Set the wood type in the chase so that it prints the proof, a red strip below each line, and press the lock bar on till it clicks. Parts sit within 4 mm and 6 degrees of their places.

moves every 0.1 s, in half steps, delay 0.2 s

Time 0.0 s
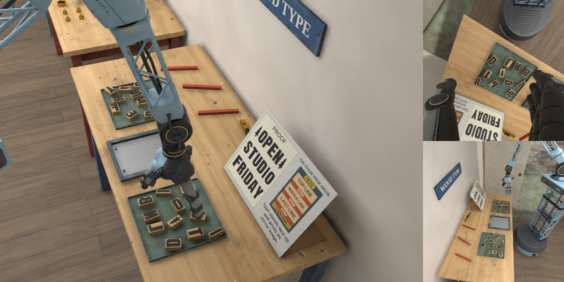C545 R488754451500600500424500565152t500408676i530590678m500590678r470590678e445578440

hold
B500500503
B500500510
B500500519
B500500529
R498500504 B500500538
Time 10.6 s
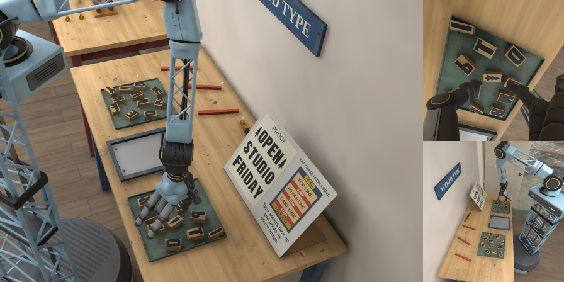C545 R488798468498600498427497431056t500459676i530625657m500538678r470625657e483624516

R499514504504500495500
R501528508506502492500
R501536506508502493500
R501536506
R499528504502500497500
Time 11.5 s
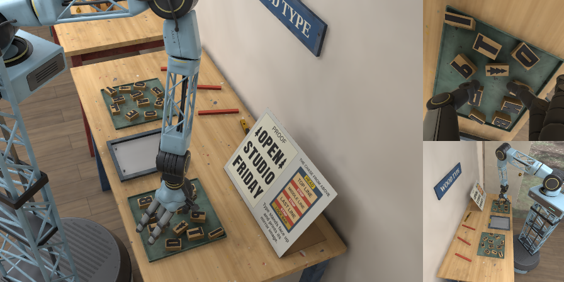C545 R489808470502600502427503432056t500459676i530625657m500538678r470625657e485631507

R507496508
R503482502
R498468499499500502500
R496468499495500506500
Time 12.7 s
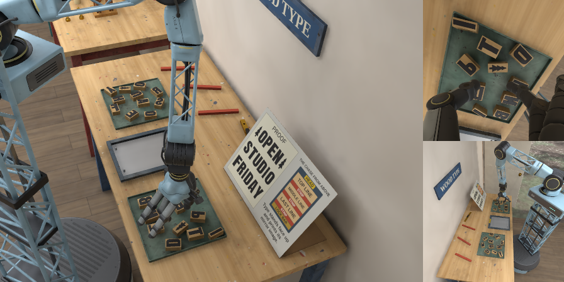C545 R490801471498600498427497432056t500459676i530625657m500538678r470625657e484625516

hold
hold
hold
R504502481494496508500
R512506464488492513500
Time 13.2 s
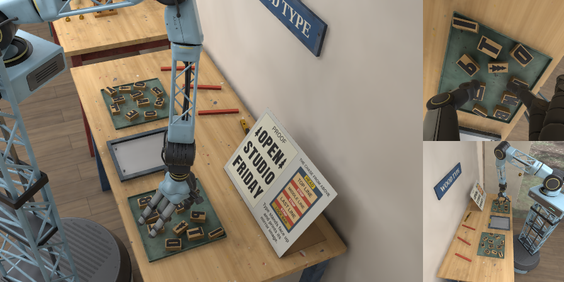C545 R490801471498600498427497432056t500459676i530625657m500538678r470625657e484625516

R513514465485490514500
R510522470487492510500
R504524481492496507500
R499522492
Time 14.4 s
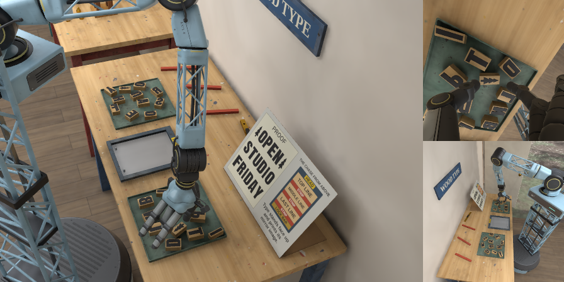C545 R491803462491599491432487428056t500459676i530625657m500538678r470625657e485631519

R500496503
hold
hold
hold
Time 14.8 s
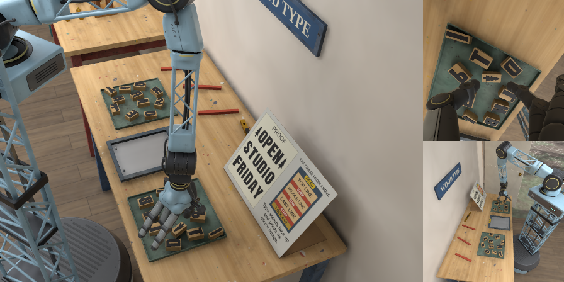C545 R491801462498600497432496427056t500459676i530625657m500538678r470625657e484626508

hold
R502512501
R502524501
R502532501
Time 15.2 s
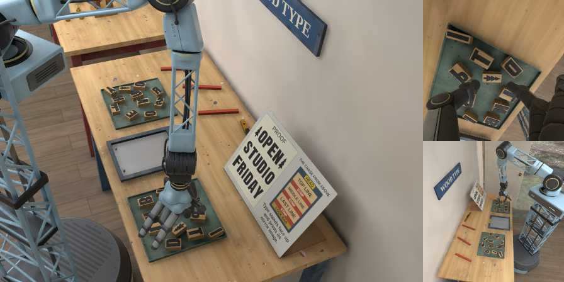C545 R491801462498600497432496427056t500459676i530625657m500538678r470625657e484627508

R500534500
R499530502
R500522500
hold
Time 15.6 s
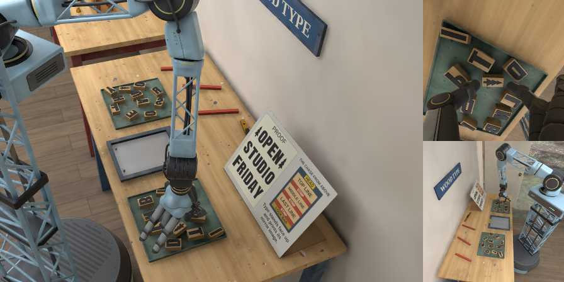C545 R491808462498600497432496427056t500459676i530625657m500538678r470625657e485633506

R500502500
hold
hold
hold
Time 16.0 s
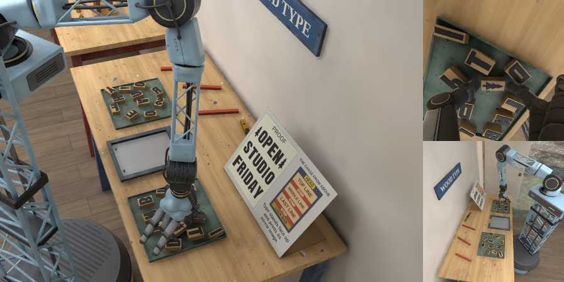C545 R491811462498600497432496427056t500459676i530625657m500538678r470625657e485634505

hold
R500500503
hold
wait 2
Rt500503500m500497500
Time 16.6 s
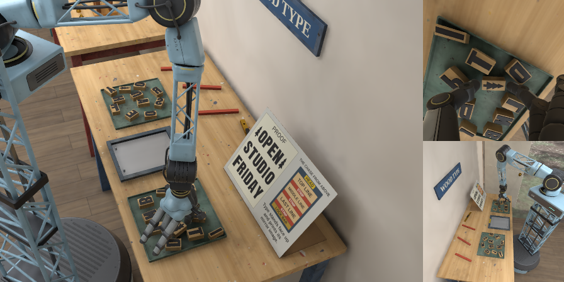C545 R491811462498600497432496427056t500459676i530625657m500538678r470625657e485634505

Rt500505500m500495500
Rt500505500m500495500
Rt500505500m500495500
Rt500501500m500498500
Rt500501499i500497503m500497499r500497503
Ri500495505r500495505
Rt500503499m500496499
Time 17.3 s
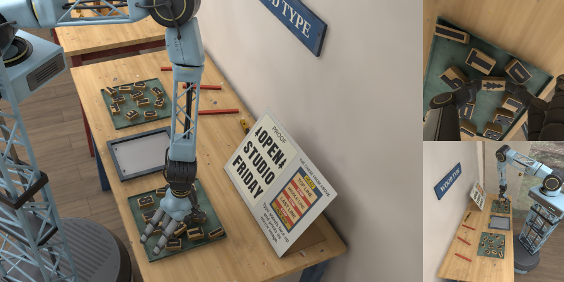C545 R491811462498600497432496427048t500463676i530624658m500534678r470624658e485634505

Rt500503500i500497502r500497502
hold
Ri500498501r500498501
R500496500t500503499i500496503m500495499r500496503
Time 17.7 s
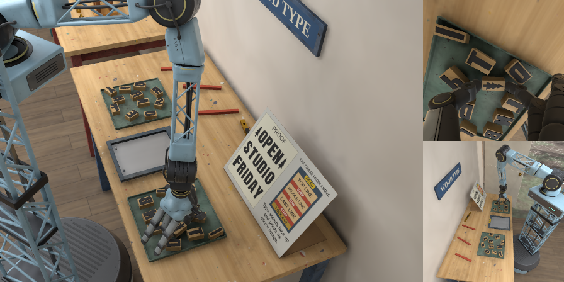C545 R491811462498600497432496427048t500463676i530619661m500534678r470619661e485634505

R500488500i500494504r500494504
R499474502i500494504r500494504
R499452502i500496503r500496503
R496442512502488501500
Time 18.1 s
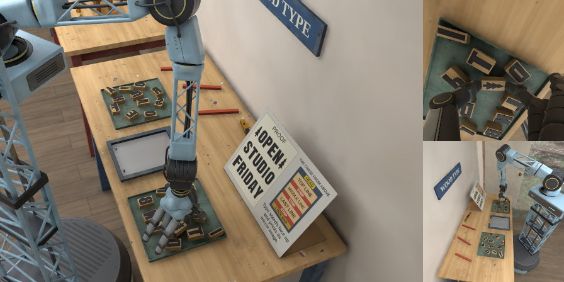C545 R491807463498600497432496427047t500463676i530613666m500534678r470613666e485631506

R491454536502462501500
R488476556500442500500t500503500i500498501r500498501
R488490560500436500500e486464485
R486496559502438501500e487472473
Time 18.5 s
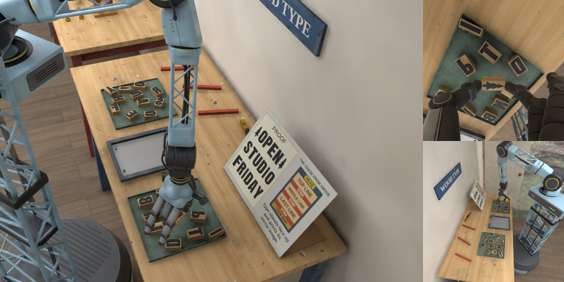C545 R490798471499600497457496410047t500463676i530611667m500534678r470611667e482620507

R488498553502446501500e487476458
R490500540502458501500e486482442
R492500531502468501500
R492500531502470501500e477492411
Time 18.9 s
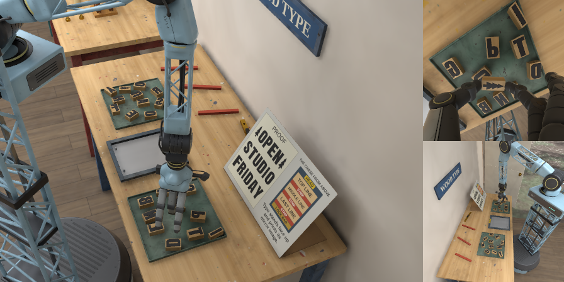C545 R488798480499600496490496401047t500463676i530610667m500534678r470610667e479615498

R493500532501470498500e477496411
R489498542501456498500e481498429
R489496559501438498500e491500471
R484498578502424501500e503502510
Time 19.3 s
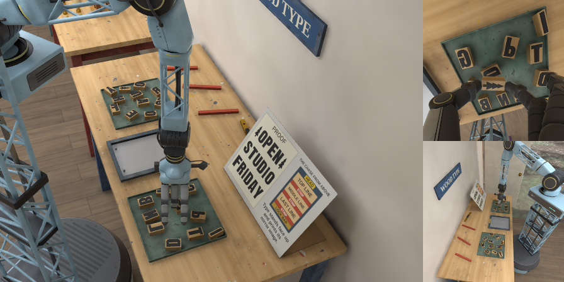C545 R486798487501600496515496401047t500463676i530610667m500534678r470610667e475614484

R484498582502418501500
R483498580502416501500
R484498578501418498500
R482498581501418498500
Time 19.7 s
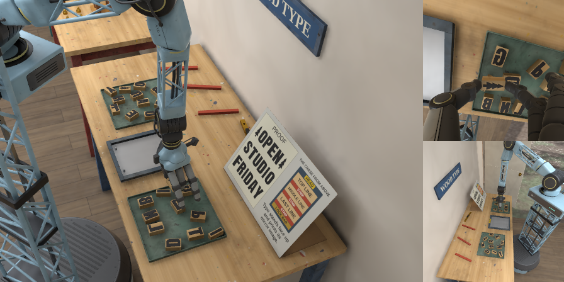C545 R483798506502600498574497433047t500463676i530610667m500534678r470610667e477614490

R483498580500418500500
R483498580500418500500
R483498580500418500500
R484496575500420500500
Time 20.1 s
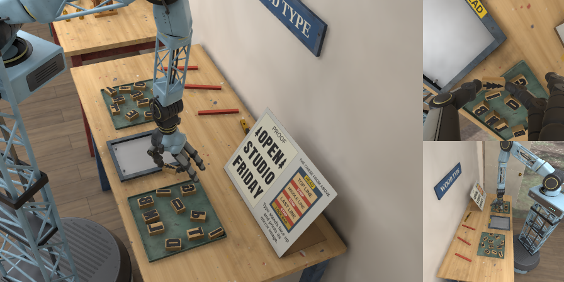C545 R479797524504600500599496490047t500463676i530610667m500534678r470610667e479614505

R487496568500428500500
R489502554500444500500
R493514532499466502500
R495520514500486500500
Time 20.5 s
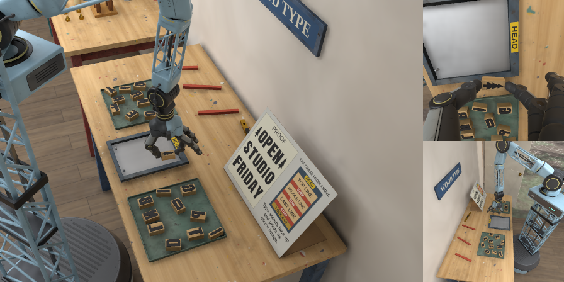C545 R476797536504600501594496535047t500463676i530610667m500534678r470610667e479613523

R499518504500496500500
R500512500
R500508500
R499506502
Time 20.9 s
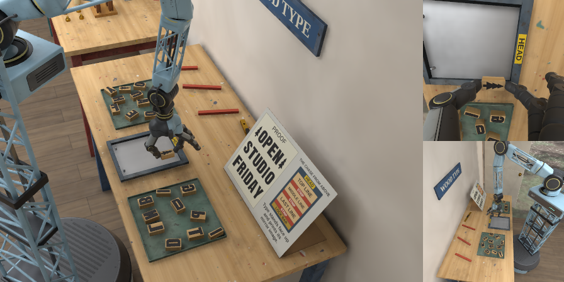C545 R476801538503600501591497541047t500463676i530610667m500534678r470610667e481617526

R500504500
hold
hold
R498512499502498501500
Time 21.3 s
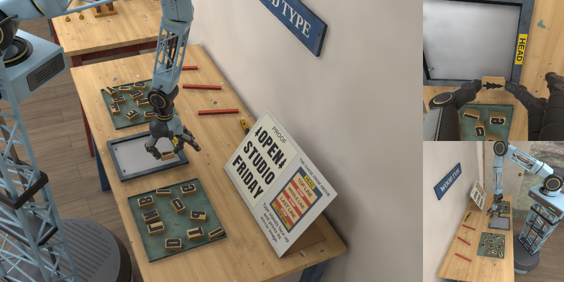C545 R476802538503600501591497541047t500463676i530610667m500534678r470610667e481618526

R497524500503498502500
R498532499
R501532498503500500500
R501524498
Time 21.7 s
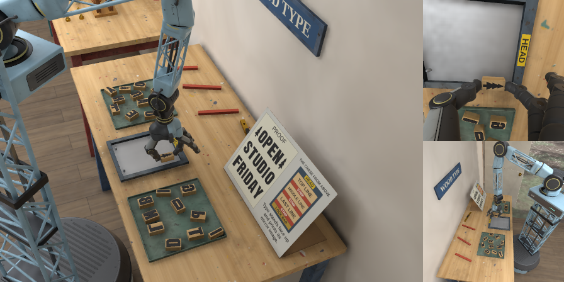C545 R476807538502600503591497542047t500463676i530610667m500534678r470610667e483622524

R501512496
hold
R501502498
hold
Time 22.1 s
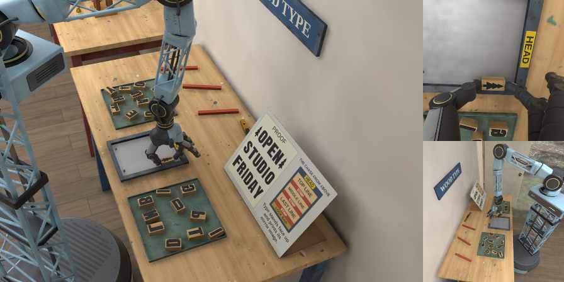C545 R476810537502600503591496542047t500463676i530610667m500534678r470610667e484626521

hold
R500500500
hold
Rm500496500
R500502500t500501500m500499500
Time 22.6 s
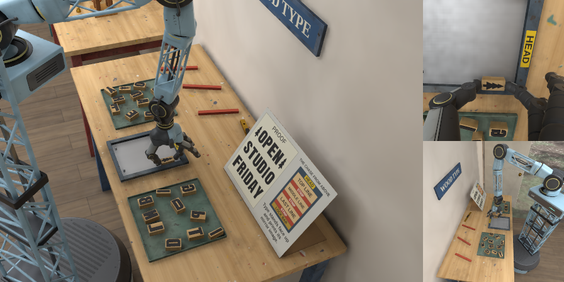C545 R476810537502600503591496542047t500463676i530610667m500534678r470610667e484626521

Rt500499500m500501500
hold
R500496500t500499500m500501500
R500480500t500498500m500501500
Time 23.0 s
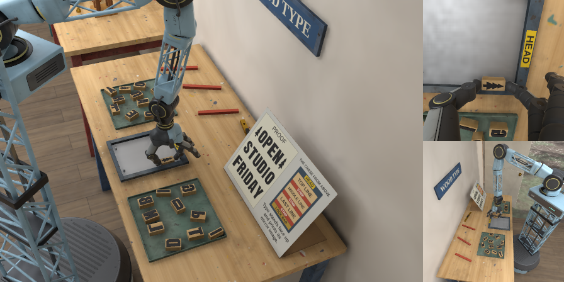C545 R476810537502600503591496542049t500463676i530610667m500535678r470610667e484627521

R498462503t500497500m500503500
R492454521500502500500i500504497r500504497
R484458545499506502500i500509494r500509494
R474474573499510502500i500509493r500510493
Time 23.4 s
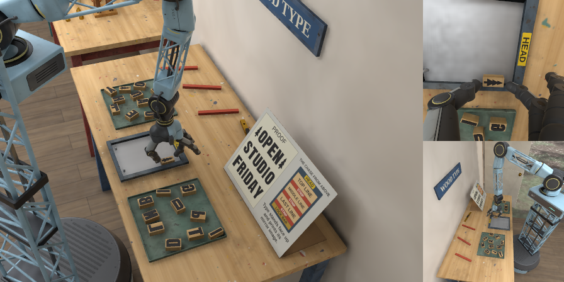C545 R476803539503600504591496541054t500460676i530611667m500537678r470611667e482620523

R466490592500512500500i500508494r500508494e489494579
R463496600498512499500i500506495r500506495e488502583
R463498600497512500500e482502594
R462498601500512500500i500503498e476502599
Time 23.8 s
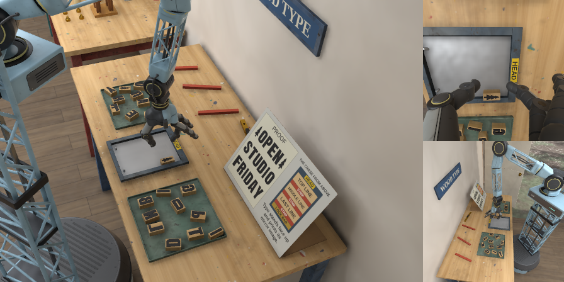C545 R468800560503600502595497532055t500460676i530622659m500538678r470622659e479617539

R462498601500512500500r500502499e471500596
R462498601500512500500
R462498601500512500500
R464496603500512500500
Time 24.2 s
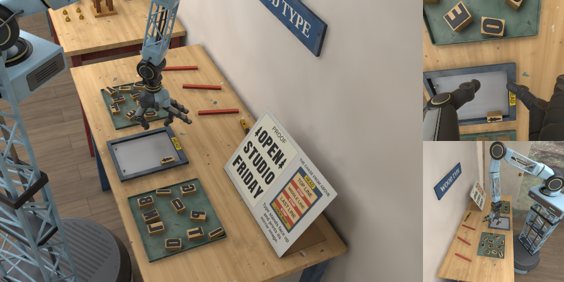C545 R460799581503600502597497523055t500460676i530625657m500538678r470625657e473617560

R462496601500512500500
R463498600498512499500e438496604
R465498601498512499500e442498589
R464498603500514500500e450502570
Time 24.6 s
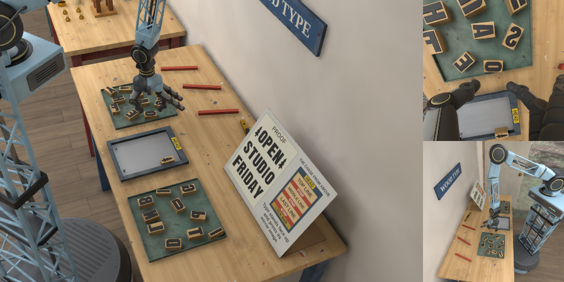C545 R453799601503600501599497515055t500460676i530624657m500538678r470625657e461616582

R463498600500514500500e448502566
R465496598500512500500e470510540
R464498598500512500500e491518518
R466498597500512500500e495524516
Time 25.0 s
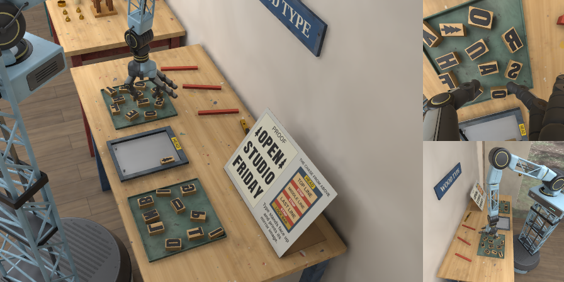C545 R444798623503600500600497505055t500460676i530624657m500538678r470625657e451617596

R464498598500512500500e491524523
R466498589500510500500
R472500574500508500500
R485510546501506498500
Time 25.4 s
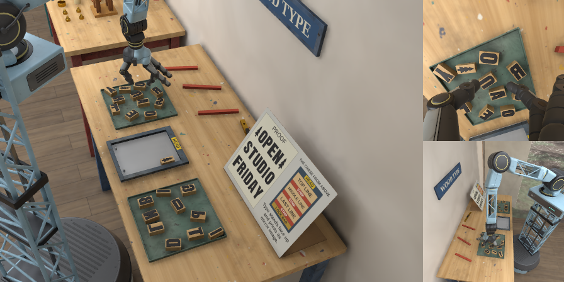C545 R437798643503600499600497496055t500460676i530624657m500538678r470625657e450623600

R493518522
R495518506502500501500
R500510503
R503506500
